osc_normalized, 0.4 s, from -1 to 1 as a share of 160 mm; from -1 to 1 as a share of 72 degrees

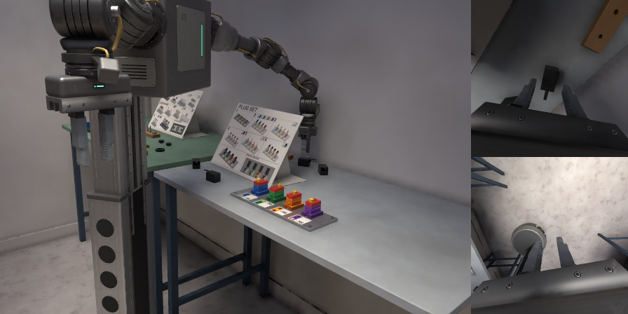R 202 -595 342, 0 1 -100, -44 -90 0, 28. L 420 658 67, 0 -1 -100, 16 99 -1, 52. Base. Camera 557 -1112 503, -24 93 -26, 97 26 2

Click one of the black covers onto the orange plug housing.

[0.000, 0.000, 0.000, 0.000, 0.000, 0.000, 0.48, 0.000, 0.002, -0.021, 0.000, 0.000, 0.000, 0.06, 0.000, 0.000, 0.000]
